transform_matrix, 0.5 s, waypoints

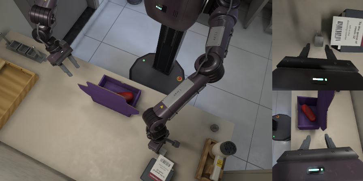R 577 -261 214, 11 59 -80, 97 11 21, 50. L 649 283 51, 8 28 -96, 99 -9 6, 53. Base. Camera 834 221 1048, -35 -18 -92, -51 86 3
right matrix: -0.206 0.973 0.105 0.577 0.800 0.106 0.590 -0.261 0.563 0.206 -0.801 0.214; gripper: 0.050
left matrix: 0.064 0.994 0.083 0.649 0.955 -0.085 0.284 0.283 0.290 0.061 -0.955 0.051; gripper: 0.053
base: 0.000 0.000 0.000

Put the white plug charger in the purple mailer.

right matrix: -0.207 0.973 0.105 0.576 0.801 0.106 0.590 -0.261 0.562 0.206 -0.801 0.214
left matrix: 0.064 0.995 0.080 0.656 0.955 -0.084 0.285 0.295 0.291 0.058 -0.955 0.018; gripper: 0.013
